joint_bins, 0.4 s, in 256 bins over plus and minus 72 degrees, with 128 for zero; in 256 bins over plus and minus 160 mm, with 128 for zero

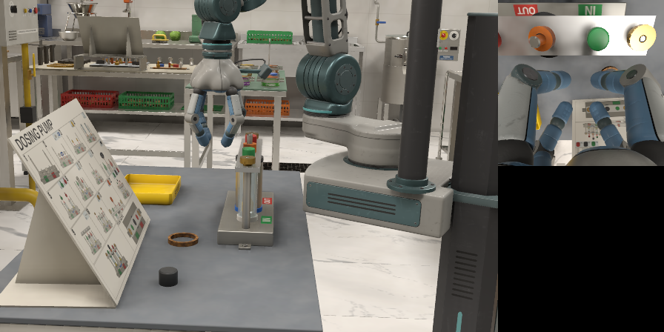R joints 20 -88 2 117 0 61 -5, 329 234 199, 0 0 -100, 28 96 0, 42, tips 0 -31 158, 30 0 157, 0 30 157, -30 0 157. Torso joints 594. Base. Camera -407 1343 463, 49 -84 -24, -86 -51 3

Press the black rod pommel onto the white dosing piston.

110 132 148 116 128 120 143 66 128 128 128 128 128 128 128 128 128 128 128 128 128 128 128 128
